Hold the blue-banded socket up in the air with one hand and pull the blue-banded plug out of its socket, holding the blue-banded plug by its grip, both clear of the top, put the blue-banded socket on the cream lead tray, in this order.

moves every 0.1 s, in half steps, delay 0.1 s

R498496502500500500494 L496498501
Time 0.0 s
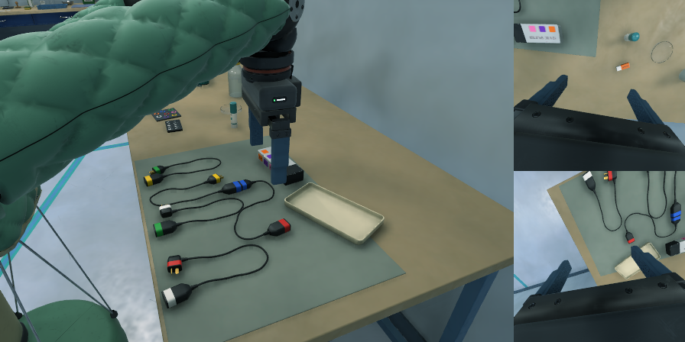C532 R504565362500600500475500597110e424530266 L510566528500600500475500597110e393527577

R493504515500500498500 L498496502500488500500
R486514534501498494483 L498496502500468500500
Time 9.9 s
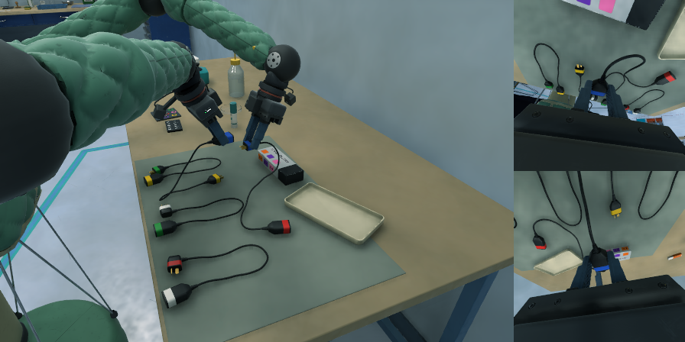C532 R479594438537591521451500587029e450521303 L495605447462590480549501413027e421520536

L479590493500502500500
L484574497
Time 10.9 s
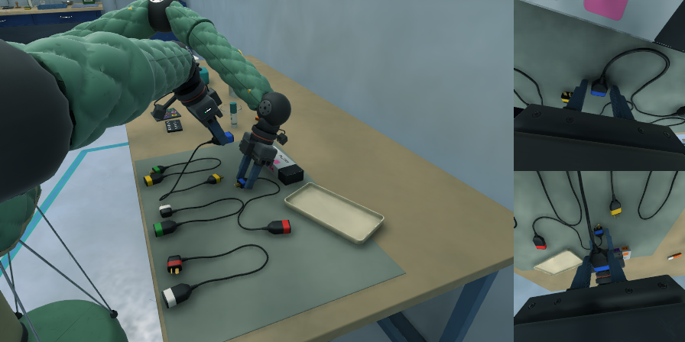C532 R479594438537591521451500587029e450521303 L491631445462590480548501412046e426531536

R506496493500502500500 L498496502
R522494476500508500500
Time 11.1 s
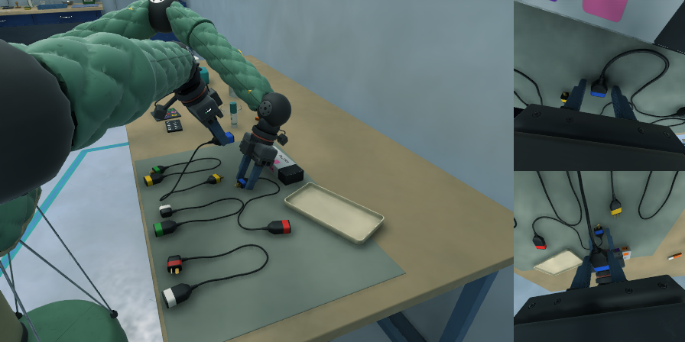C532 R479594438537591521451500587029e450521303 L491631445462590480548501412046e426531536

R544496458500514500500e494516480 L499484504
R568498449500518500500e493518476 L501462506
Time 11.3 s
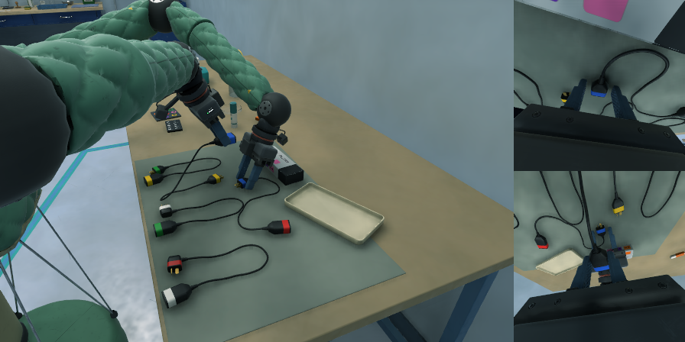C532 R481594436537591520453500588029e449522301 L491631445462590480548501412046e426531536

R583504451500520500500e500522484 L504436517e491482502
R591510457500522500500e509524496 L513416536e486474509
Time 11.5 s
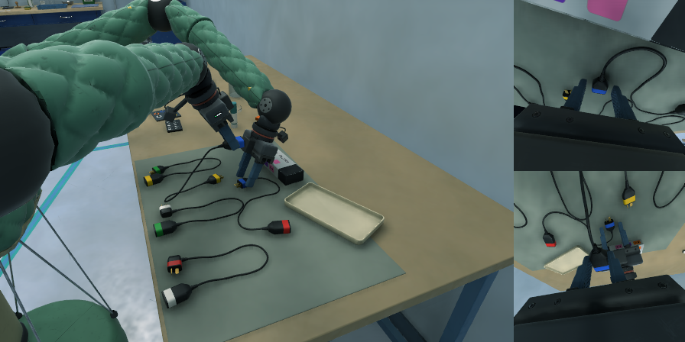C532 R488594430538591518458500591029e447523298 L491628445462590480548501412046e425530537

R591518469498522498500e518524510 L519414551e482478515
R593526479498522498500e524524522 L525420565
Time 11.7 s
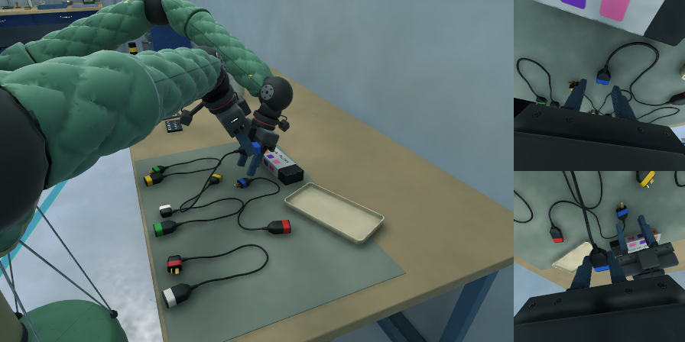C532 R498595425539591515466499594029e447525296 L492619449462591480548501412046e422525539

R593534488500522498500e530524533 L526432567500500500500
R594540492500522500500e534526540 L525442565
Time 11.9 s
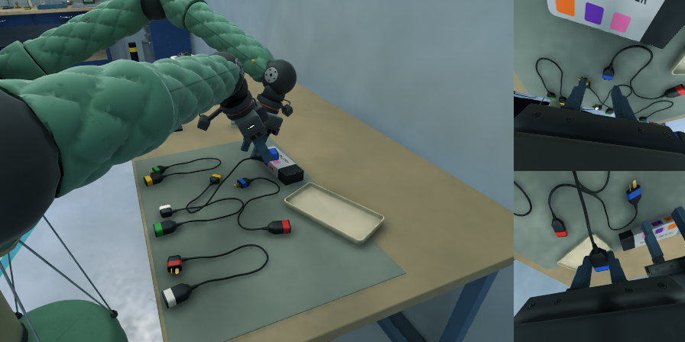C532 R508598423541591511473500596029e449527298 L495611455462590480548500412046e420522541

R589550497500522500500e538530549 L519458553
R579558503500522498500e541534554 L513470542
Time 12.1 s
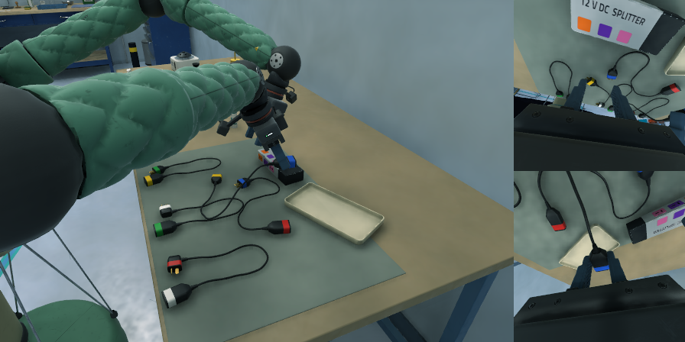C532 R518603421541591508482500598029e452529301 L498605462463591480548500412046e418521544

R564562506498520498500e539534554 L507482524
R544562506498518498500e536534551 L502490511
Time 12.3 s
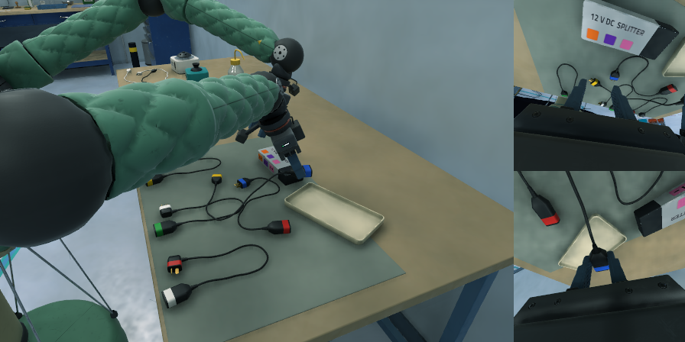C532 R528609421541591505490500599029e455531305 L500602467463590480548500412046e416520545

R525554506500516498500e528532539 L497496503
R511540505500510498500
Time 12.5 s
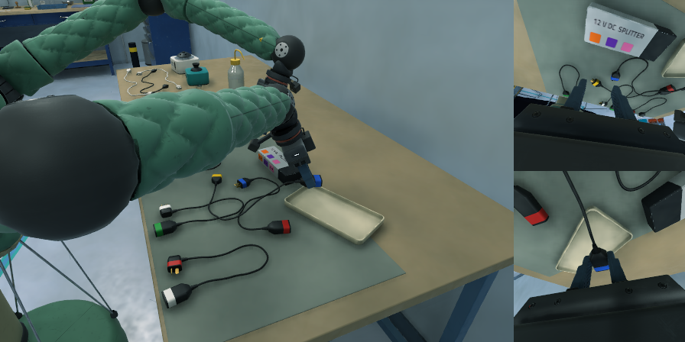C532 R534618422542591500498500600029e459535311 L501601468463591480548500412046e416520545

R502526502500506500500
R498510502
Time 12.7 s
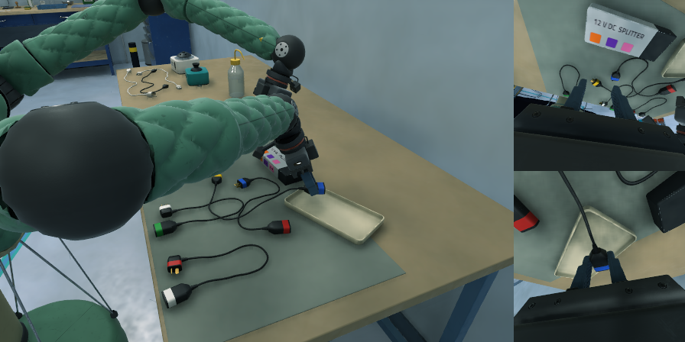C532 R535621422542591499501500600029e460536312 L501601468463591480548500412046e416520545

hold
hold
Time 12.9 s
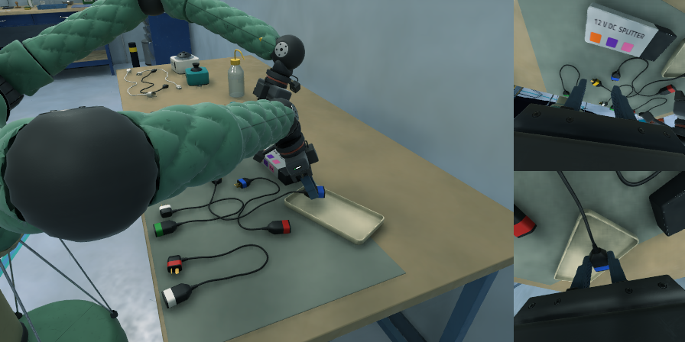C532 R535623422542591499502500600029e460537312 L501601468463591480548500412046e416520545

R500514500
R500530500 L498498502
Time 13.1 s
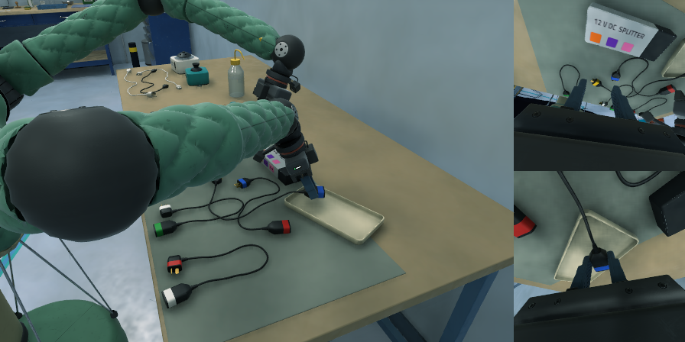C532 R535623422542591499502500600029e461537312 L501601468463591480548500412046e416520545

R500530500
R498518500
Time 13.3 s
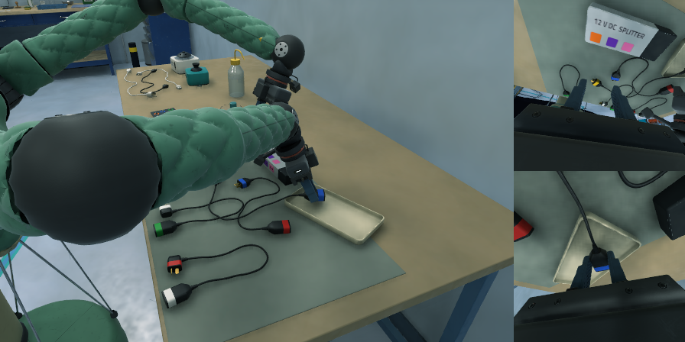C532 R535627422542591499502500600029e461539312 L501601468463591480548500412046e416520545

R496506501
R496500501500500498515
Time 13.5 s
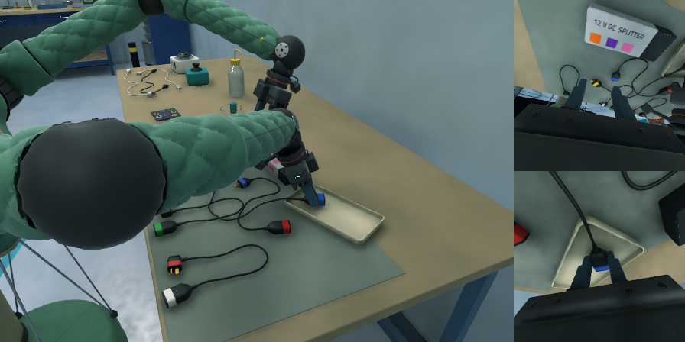C532 R535630422542591499502500600029e462540313 L501601468462591480548500412046e416520545

R498498502
hold
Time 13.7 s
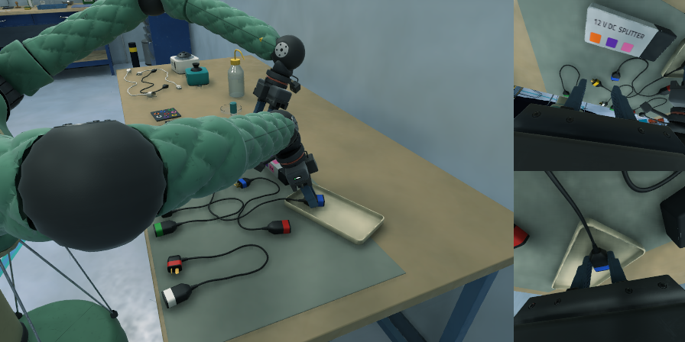C532 R535630422542591499502500600034e462540312 L501601468463591480548500412046e416520545

R498498502
R498498502
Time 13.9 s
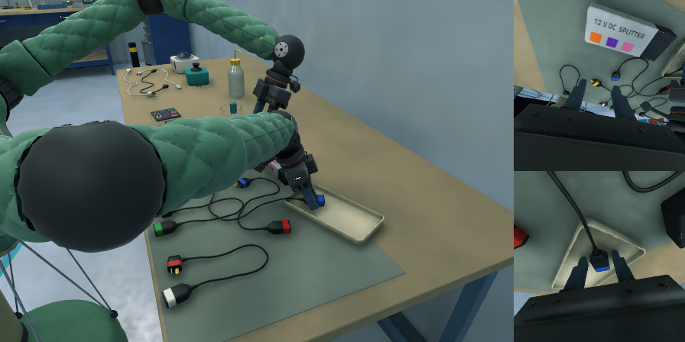C532 R535630422543591499502500600044e462540312 L501601468463591480548500412046e416520545

hold
hold
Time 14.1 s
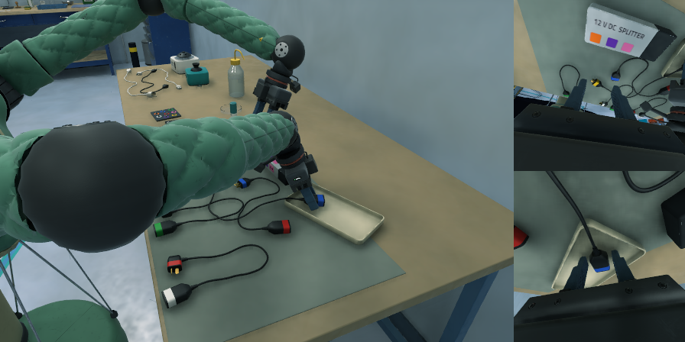C532 R535630422542591499502500600044e462540312 L501601468463591480548500412046e416520545

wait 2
R492474500
R485450501
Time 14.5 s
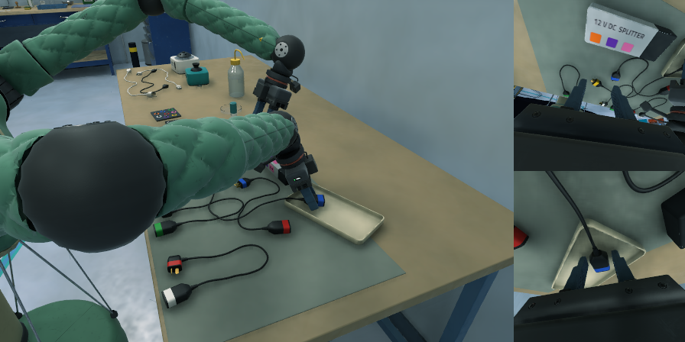C532 R535630422542591499502500600044e462540312 L501601468463591480548500412046e416520545

R473426500e492472500
R459412499e485464493
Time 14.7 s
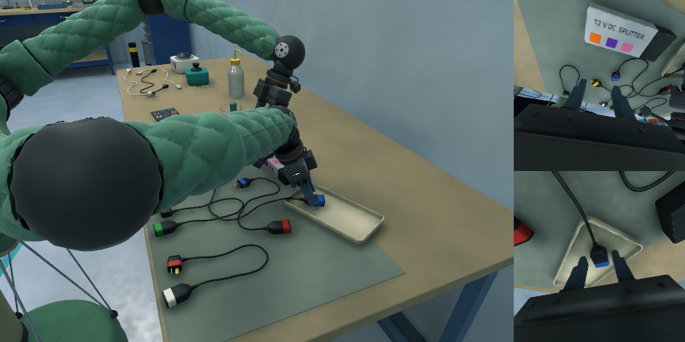C532 R534625422543590499502500600044e461538311 L501601468462591480548500412046e416520545

R449406499e482462490
R444416496
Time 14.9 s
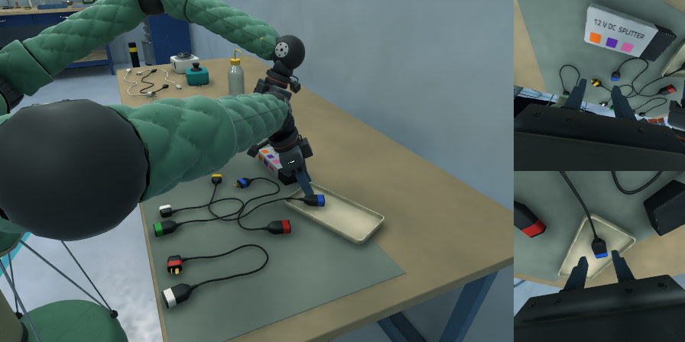C532 R530616422543590499502500600044e458533309 L501601468463591480548500412046e416520545

R445428498
R451442498
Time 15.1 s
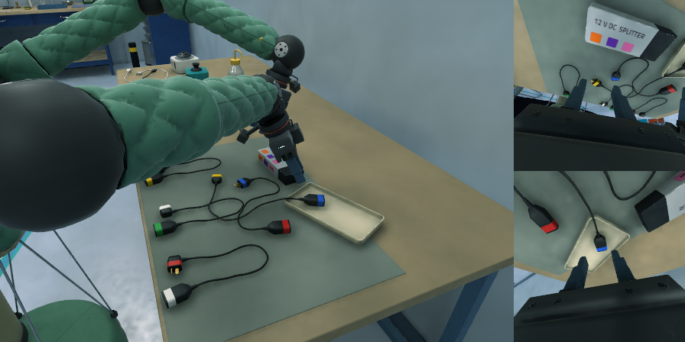C532 R524608421543590499502500600044e455529307 L500601468463591480548500412046e416520545

R460456497
R469468499
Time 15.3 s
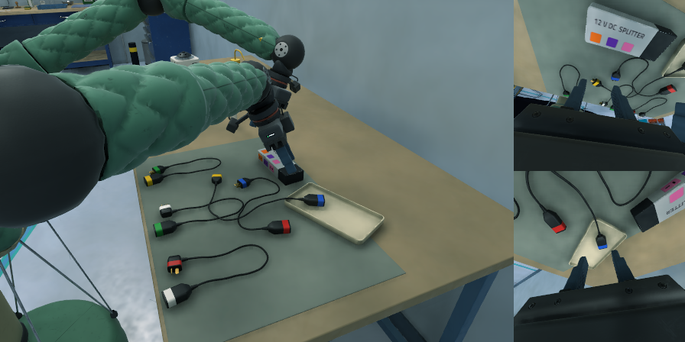C532 R519601421543590499502500600044e453526305 L501601468463591480548500412046e416520545

R481482502
hold
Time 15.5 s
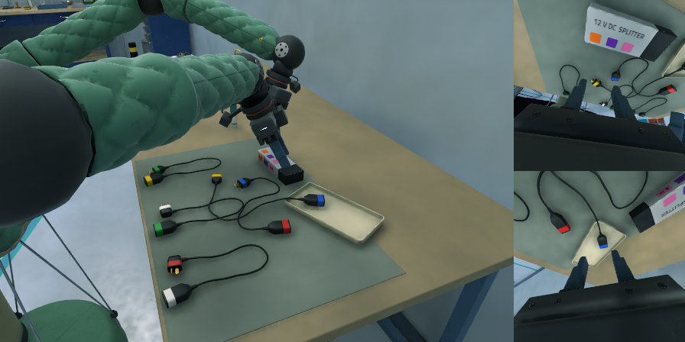C532 R516598421543590499502500600044e452525303 L501601468463591480548500412046e416520545

R498498502
hold
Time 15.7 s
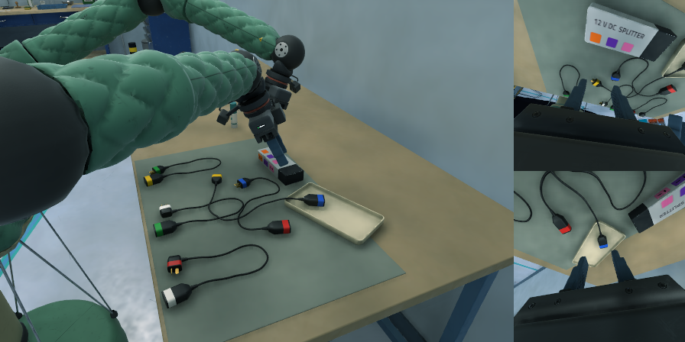C532 R515598421543590499502500600044e452525303 L501601468463591480548500412046e416520545

hold
hold
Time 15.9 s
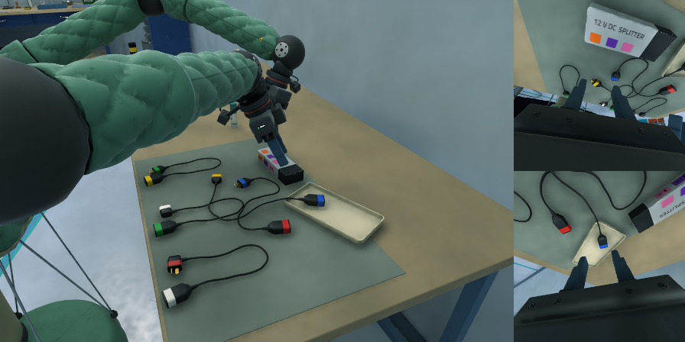C532 R516598421542591499502500600044e452525303 L501601468462591480548500412046e416520545

hold
hold
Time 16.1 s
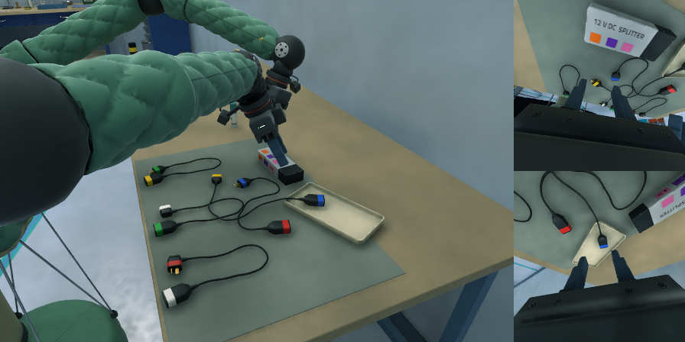C532 R516598421542591499502500600044e452525303 L501601468463591480548500412046e416520545

hold
hold
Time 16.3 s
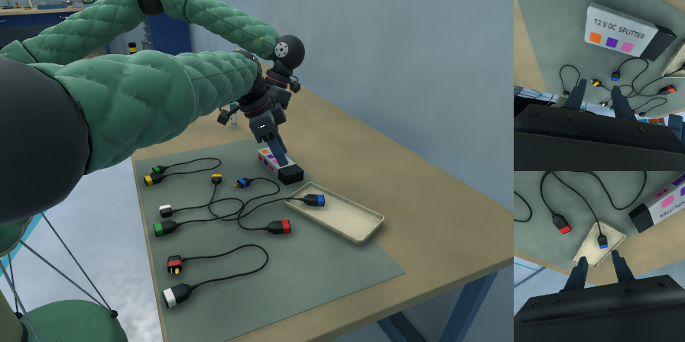C532 R516598421542591499502500600044e452525303 L501601468463591480548500412046e416520545

hold
hold
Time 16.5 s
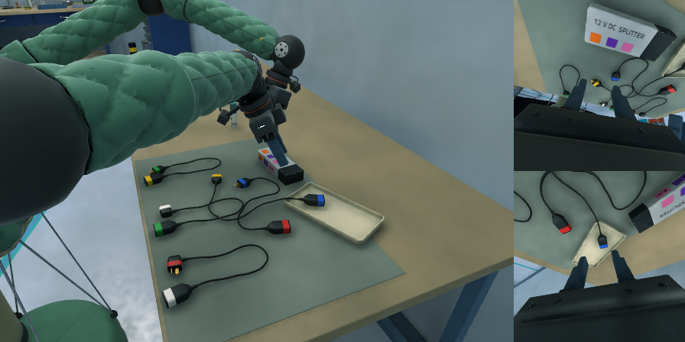C532 R516598421542591499502500600044e452525303 L501601468463591480548500412046e416520545

done
